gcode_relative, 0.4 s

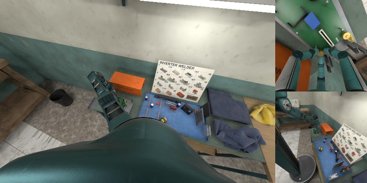R 472 346 39, 1 11 -99, -16 98 11, 15, tips 0 -17 152, 13 8 152, -13 7 152. Base. Camera 98 14 754, 53 10 -84, 19 -98 0

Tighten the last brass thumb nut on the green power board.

G91 G1 X0.0 Y-0.4 Z-0.1 A0.0 B0.0 C13.0 S0.0
M100 (thumb) 0.0 3.8 -1.3
M100 (index) -5.9 -3.1 -2.6
M100 (middle) 6.0 -3.7 -2.7
